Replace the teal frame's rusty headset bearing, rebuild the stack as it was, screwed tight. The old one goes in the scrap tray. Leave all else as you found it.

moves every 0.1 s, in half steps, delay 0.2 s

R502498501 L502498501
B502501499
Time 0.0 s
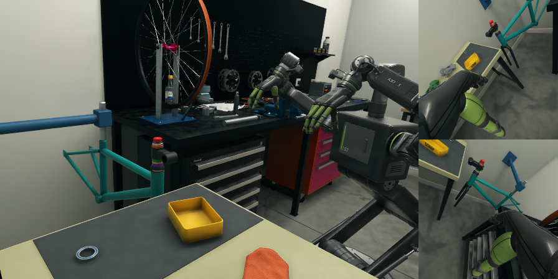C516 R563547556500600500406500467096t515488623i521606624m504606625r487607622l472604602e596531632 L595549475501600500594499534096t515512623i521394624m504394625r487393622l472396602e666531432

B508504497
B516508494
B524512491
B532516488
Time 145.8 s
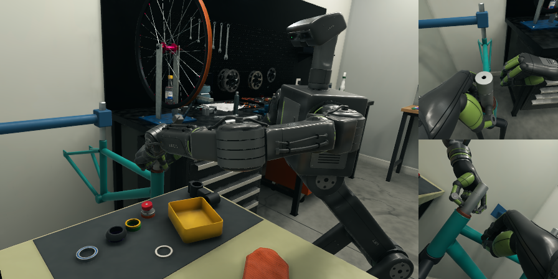C516 R461596494439570462441428463000t514541624i521551626m504550625r488551622l472553609e558602570 L463591473526584548585503447014t514473607i518434608m506454562r490457556l478457550e520537380

Lt500511500i498488499m500501504r500500503l500500502
Lt501510500i498490499m500503506r500501503l500502503
Lt500506499i498494499m500501508r500502507l501502504
Lt501501499m500501508r500504505l501502504
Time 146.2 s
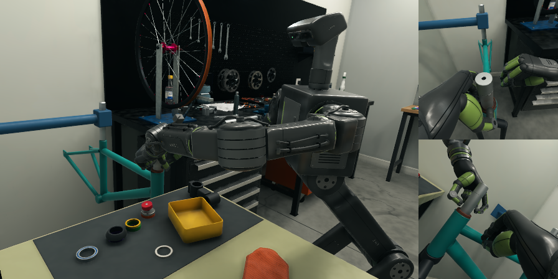C516 R461596494439570462441428463000t514541624i521551626m504550625r488551622l472553609e558602570 L463591473526584548585504448028t515483608i517423608m506456565r490457557l478458551e520537380

Lm500500507r500502506
Lm500499508r500501505l501502503
L504502503m500499506r500499503l501502503
L504508503m500499506r500500502
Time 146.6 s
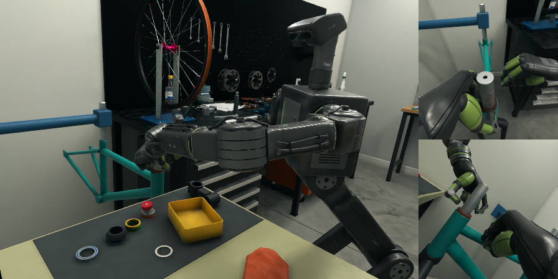C516 R461596494439570462441428463000t514541624i521551626m504550625r488551622l472553609e558602570 L463591472526584548585504448029t516484607i516422607m506457572r490460564l479460556e520537379

L505512505m500499504l500500502
L505512505
L505508505
Lm500500501l500499501
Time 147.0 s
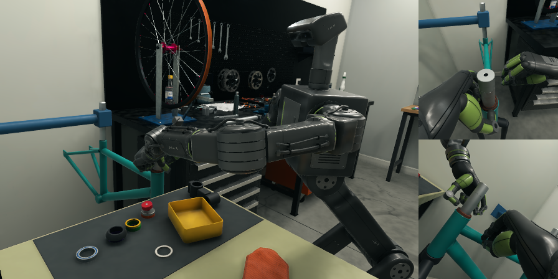C516 R461596494439570462441428463000t514541624i521551626m504550625r488551622l472553609e558602570 L463593472526584548585504448030t516484607i516422607m506456577r490460566l479462558e520538379

hold
Lm499500500
Lm500500499
hold
Lt500499500i500502500
L507502505t502488499i502512500m500501499
L507504507498502500500
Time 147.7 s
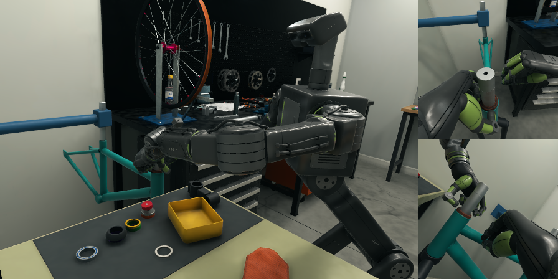C516 R461596494439570462441428463000t514541624i521551626m504550625r488551622l472553609e558602570 L463593472526584548585504448030t516484607i516422607m506456575r490460566l479461559e520539380

Lt501492500i500506500
Lt501491497i501508496m500501498r500499499l500500499
L507504507500502500500t501480492i503518490m500500497r500500497l500500497
Lt503471486i506526484m500500497
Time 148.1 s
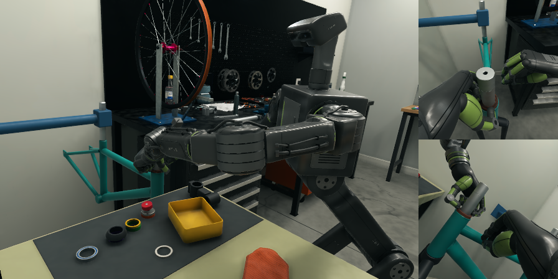C516 R461596494439570462441428463000t514541624i521551626m504550625r488551622l472553609e558602570 L463594472526584548585503447021t517478607i517428608m506456574r490460566l479461559e519539380

Lt502471487m500500497r500500497
Lt503469486i506528484m500500497r500500497l501499498
L507500507t503469485m500500497l501499498
L507498507m500500497r500500497l501499498
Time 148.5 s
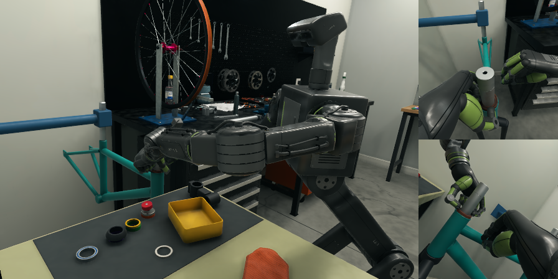C516 R461596494439570462441428463000t514541624i521551626m504550625r488551622l472553609e558602570 L463594472526584548585504447021t517478607i517428608m506456570r490460563l479461557e519539380

L507496507m500500497r500500497l500500498
hold
L507494507m500500497r500499497l500500498
L507492507
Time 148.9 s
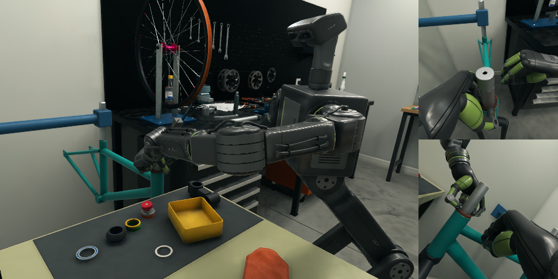C516 R461596494439570462441428463000t514541624i521551626m504550625r488551622l472553609e558602570 L463594472527584547585503447021t517478608i517428608m506456567r491460559l479460554e519539380

hold
L505490507t504470484i506528483m500499498r499499499l500499499
L505488507
hold
L505486507r500498499l500499499
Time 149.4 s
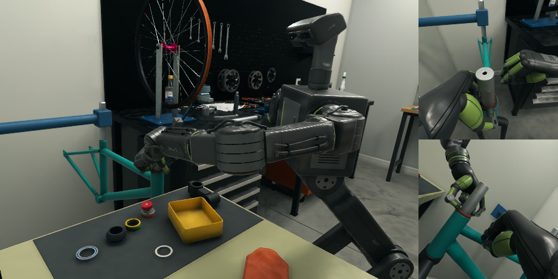C516 R461596494439570462441428463000t514541624i521551626m504550625r488551622l472553609e558602570 L463593472527584547585503447021t516478608i516428608m506455563r490459557l479459552e519539380

L505484507
L505482507
L505478507
L505476505
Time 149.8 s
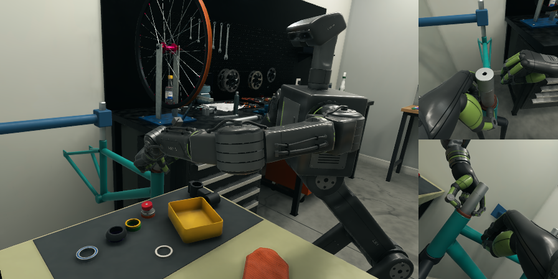C516 R461596494439570462441428463000t514541624i521551626m504550625r488551622l472553609e558602570 L463593472527584547585503447021t514477608i517428608m506455563r490457556l478458551e519538380

L504478503t505473485i505525485
L504474503
L503470505i505526484
hold
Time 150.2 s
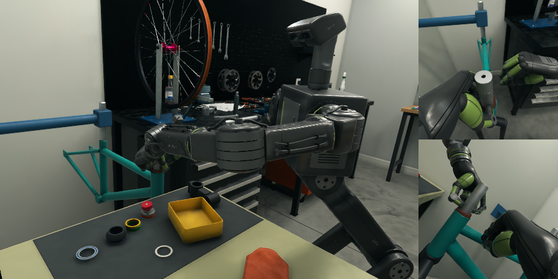C516 R461596494439570462441428463000t514541624i521551626m504550625r488551622l472553609e558602570 L464592473528584547585502447013t515472607i517433608m506455563r490457556l478458551e520537380

Lt505478486i505524483
Lt505481488i504522486
Lt504484490i503519488
L501478504t504487493i503515491
L501486504501500504500t502494497i502507496
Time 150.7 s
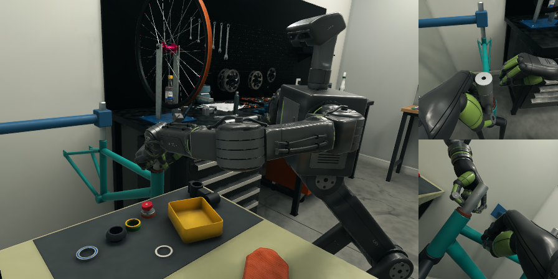C516 R461596494439570462441428463000t514541624i521551626m504550625r488551622l472553609e558602570 L464591473528584547585502447012t515471607i517432609m506455563r490457556l478458551e520537380

L501500504503500507500t499500500i500499500
L503504505t499502500i500497500
Lt499504501i499495500
Lt499512500i498488499m500502503r500501502l500501501
